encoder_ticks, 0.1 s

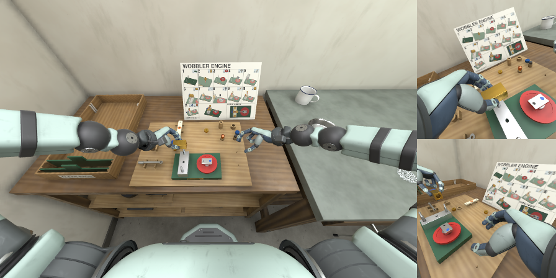R joints 139 55 18 120 -3 -16 -30, 444 -139 140, -26 67 -70, 94 35 0, 44, tips 12 11 104, 20 68 105, 5 68 105, -8 34 55. L joints 154 36 17 137 8 16 -1, 439 118 158, 1 -52 -85, -100 -2 1, 20, tips 13 -23 105, 21 -54 105, 6 -55 105, -8 -36 46. Torso joints 751. Base. Head 0 53. Camera 128 -1 596, 60 0 -80, 0 -100 0
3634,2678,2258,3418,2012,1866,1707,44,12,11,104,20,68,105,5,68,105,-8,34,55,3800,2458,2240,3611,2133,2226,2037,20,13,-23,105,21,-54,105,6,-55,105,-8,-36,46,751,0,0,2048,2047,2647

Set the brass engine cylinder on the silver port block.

3634,2678,2258,3417,2011,1866,1707,44,13,10,104,20,68,105,5,69,105,-8,34,55,3733,2449,2245,3659,2113,2327,2019,5,15,-44,97,19,-43,102,5,-44,101,-8,-36,46,751,0,0,2048,2047,2647
